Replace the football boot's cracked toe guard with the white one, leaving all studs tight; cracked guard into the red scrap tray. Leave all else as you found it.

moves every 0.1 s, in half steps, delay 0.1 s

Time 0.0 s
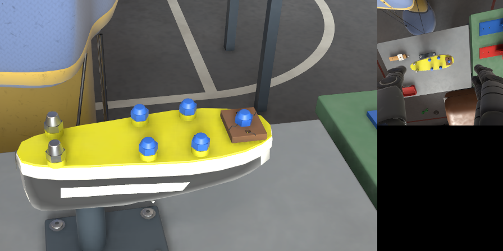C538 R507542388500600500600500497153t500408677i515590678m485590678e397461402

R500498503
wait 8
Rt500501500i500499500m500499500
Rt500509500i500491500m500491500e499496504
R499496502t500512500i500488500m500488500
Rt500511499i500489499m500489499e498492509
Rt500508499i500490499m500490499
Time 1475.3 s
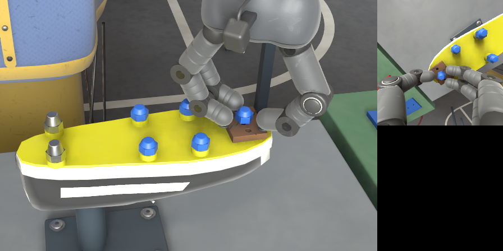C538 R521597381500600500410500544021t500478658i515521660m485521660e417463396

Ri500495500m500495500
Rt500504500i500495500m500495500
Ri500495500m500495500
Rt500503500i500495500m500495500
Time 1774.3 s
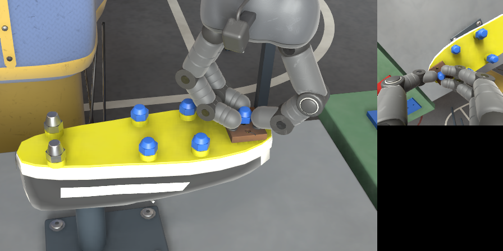C538 R521597381500600500410500543008t500482658i515512660m485513661e416464396

Ri500509500m500509500
R499498502t500499501m500506500
Ri500504501m500503500
Ri500501500
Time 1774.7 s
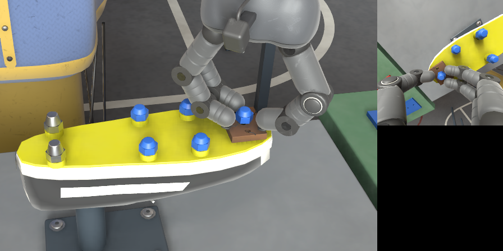C538 R520597381500600500410500543021t500478658i515520660m485521660e416464396

hold
hold
R500498503500502500500
R500498503500506500500t500505500i500496500m500495500
hold
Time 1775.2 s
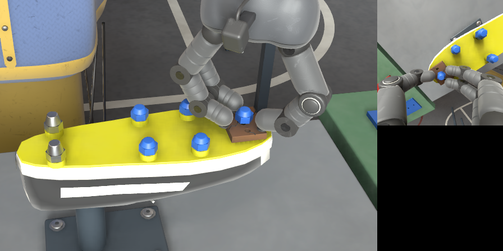C538 R521597381500600500410500544020t500478659i515520660m485521660e416464396

Rt500505500i500495501m500495500
Rt500504500i500495500m500495500
Ri500495500m500495500
Rt500498500i500495500m500495500
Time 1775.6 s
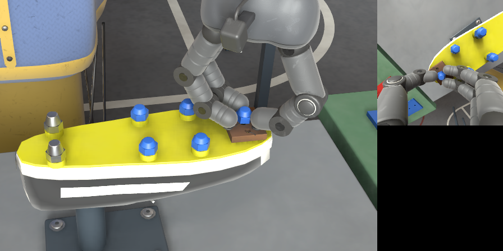C538 R521597381500600500411500545008t500484659i515514660m485514660e416464395

R499498502i500495500m500494500
Ri500499500m500494500
Rt500502499i500499499m500499499
Rt500505498i500499498m500498497
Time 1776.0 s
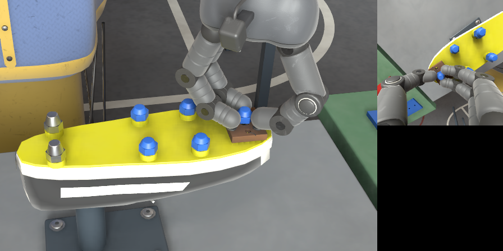C538 R520597381500600500411500545007t500482659i515511661m485510661e416464395

R503498500500498500500t500506497i500497498m500497497
Rt500503498i500498499m500497498
R499496502500496500500t500503499i500497499m500496498
Rt500501500i500499500m500498499
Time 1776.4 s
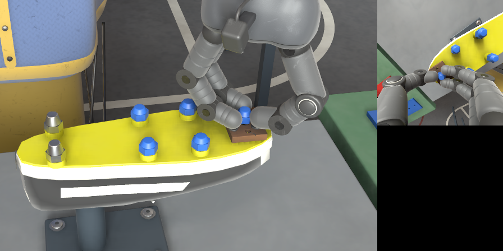C538 R521597381500600500410500544004t500485658i515511660m485511660e416464396

R499496502500498500500t500501500i500500499m500499500
Rt500499500i500502500m500502500
Rt500497500i500503500m500503500
Rt500496499i500504500m500504499
Rt500494499i500508500m500508499
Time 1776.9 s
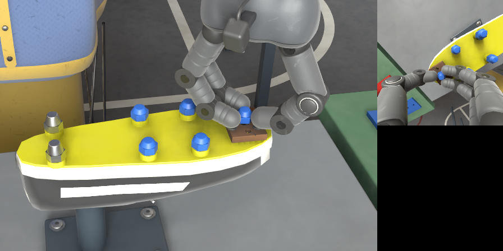C538 R520597381500600500410500543008t500482659i515513660m485514661e416464396

Rt500496500m500509499
Rm500506500
Rm500502500
Rm500499500
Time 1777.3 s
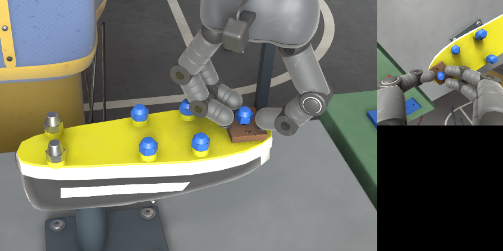C538 R520597380500600500410500543021t500478658i515520660m485521660e416464396

hold
R500500503
R502500504500504500500i500501500
R502500504499506502500t500505500i500495500m500496500
Ri500495500
Rt500505500m500496500
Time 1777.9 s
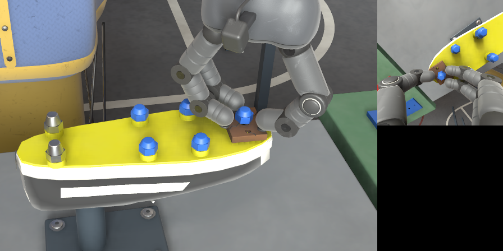C538 R521597381500600500411500545019t500479658i515519660m485520660e417464396

Rt500503500i500495500m500496500
Rt500503500i500495500m500496500
Rt500503500m500496500
Rt500499500i500501500m500496500
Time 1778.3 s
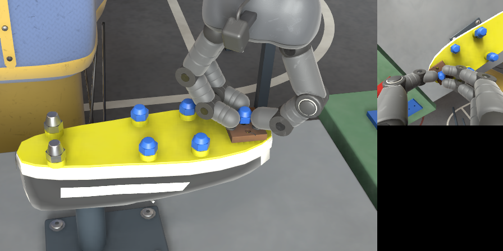C538 R521597381500600500411500545006t500484659i515513660m485514660e417464396

Ri500501500m500496501
R500498503500498500500m500495500
R502498501500496500500m500495500
Rt500502499i500499499m500499499
R500498500498498499500m500501499
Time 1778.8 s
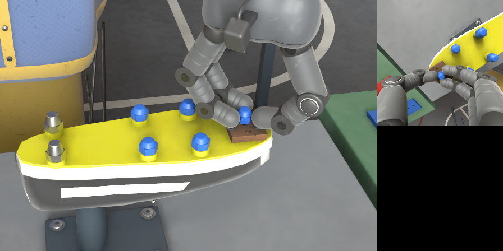C538 R521597381500600500410500543007t500483659i515514660m485510661e417464396

Rt500499500i500502500m500504499
R499498502500498500500t500495500i500506500m500508500
Rt500494500i500507500m500509500
Rt500496500m500508500
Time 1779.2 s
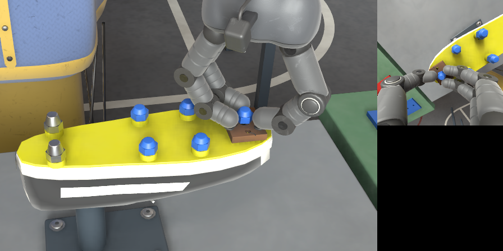C538 R521597381500600500409500542013t500481658i515517660m485516660e417464396

R500498503m500504500
Rm500501500
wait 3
R499498502500504500500
R499496502500508500500t500504500i500496500m500496500
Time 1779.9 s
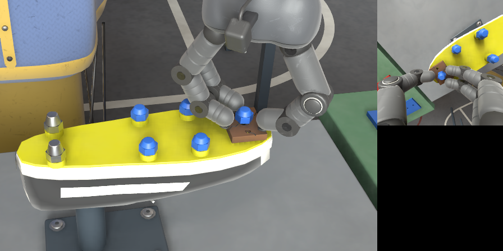C538 R521597381500600500409500542020t500478658i515520660m485521660e417464396

Rt500505500i500495500m500495500
Rm500495500
Rt500503500i500495500m500495500
Rt500503500i500495500m500495500
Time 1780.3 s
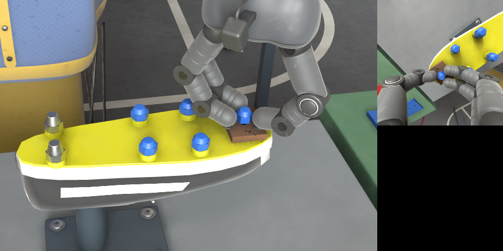C538 R521597381500600500411500545011t500483658i515516660m485516660e417464396

R500498503t500503500i500495500m500495500
Rt500504500i500495500m500495500
Rt500498500i500501500m500495500
Rt500499500i500499500m500499500
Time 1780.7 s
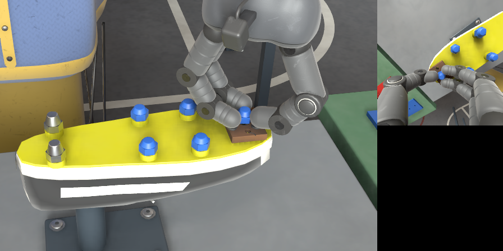C538 R521597381500600500411500545005t500484659i515512661m485511661e417464396

R500498503500498500500t500502498i500498498m500498498
R500498503500496500500t500505498i500496498m500498498
R500498503500494500500t500503499i500498499
Rt500500501i500499500m500499500
Rt500498501i500501501m500501501
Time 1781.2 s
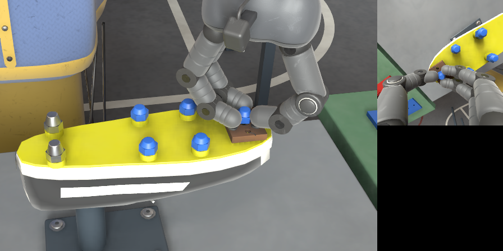C538 R521597381500600500410500543004t500485658i515512660m485511660e417464396

Rt500496500i500503500m500503500
Rt500495500i500504500m500504500
Rt500495500i500505500m500505500
Rt500496500i500508500m500508500
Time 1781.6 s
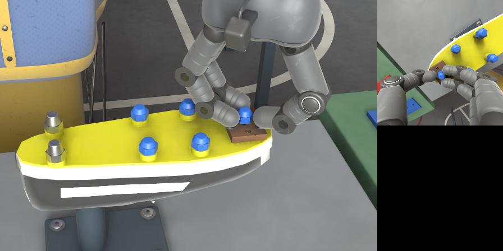C538 R521597381500600500410500543012t500481659i515515661m485514661e417464396

Rt500498500i500505500
hold
Rm500501500
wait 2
R499500502500502500500e502500501
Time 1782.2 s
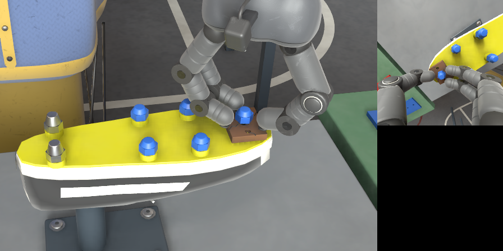C538 R521597381500600500410500543021t500478659i515520661m485521661e417464396

R498500499500506500500t500505500i500495500m500495500
Rt500506500i500494500m500494500
hold
Rt500504500i500494500m500494500
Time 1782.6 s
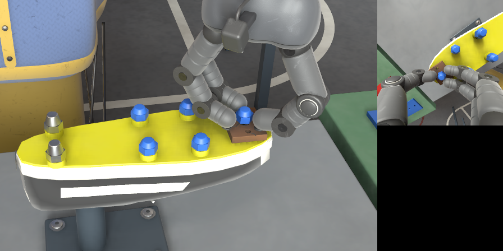C538 R521597380500600500411500545011t500483659i515515661m485516661e417464396

Rt500503500i500494500m500494500
Rt500503500i500494500
Rt500498499i500494499m500494499
Rt500501499i500499499m500498499
Rt500503498i500499498m500497498
